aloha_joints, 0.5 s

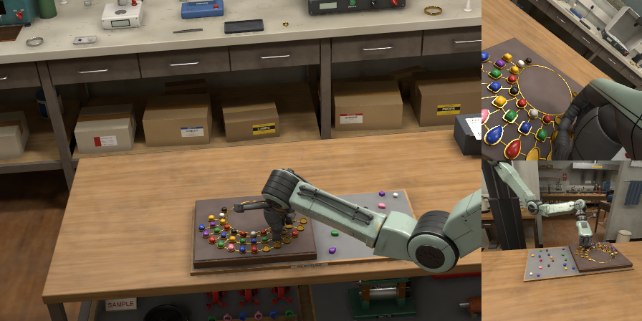R joints -40 35 68 -33 -85 62, 665 353 49, 1 0 -100, 91 -41 1, 0, tips 22 48 128, 25 64 131, 8 52 89, -13 48 80. Torso joints 699. Camera -637 890 1216, 78 -28 -56, -38 -92 -7
[-0.694, 0.604, 1.182, -0.577, -1.476, 1.076, 0.00, 0.022, 0.048, 0.128, 0.025, 0.064, 0.131, 0.008, 0.052, 0.089, -0.013, 0.048, 0.080, 0.699]

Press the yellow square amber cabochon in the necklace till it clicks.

[-0.694, 0.602, 1.132, -0.579, -1.438, 1.101, 0.00, 0.024, 0.057, 0.124, 0.027, 0.054, 0.126, 0.008, 0.052, 0.082, -0.013, 0.048, 0.073, 0.699]
